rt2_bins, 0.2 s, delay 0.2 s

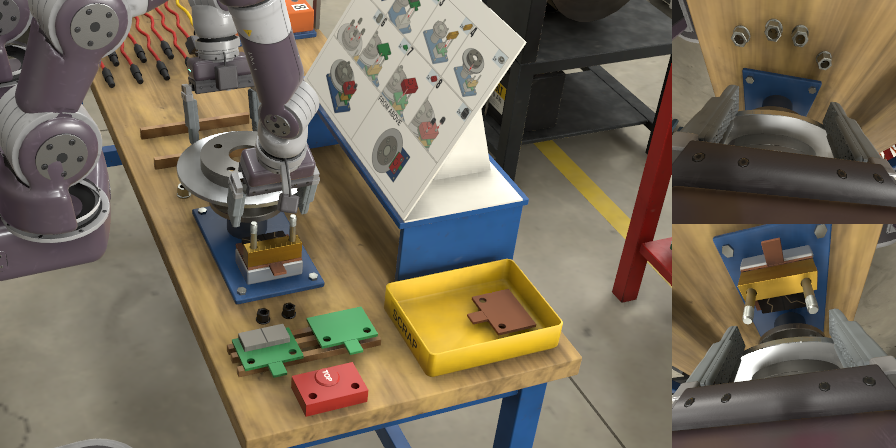R 383 -87 116, 2 33 -94, -100 4 -1, 94. L 393 130 117, -2 -31 -95, 100 -5 0, 94. Base. Camera -112 -1325 1070, 35 72 -59, 91 -40 6

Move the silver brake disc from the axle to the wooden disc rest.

0 128 155 128 128 128 128 1 129 155 127 128 128 128 0 128 128 128
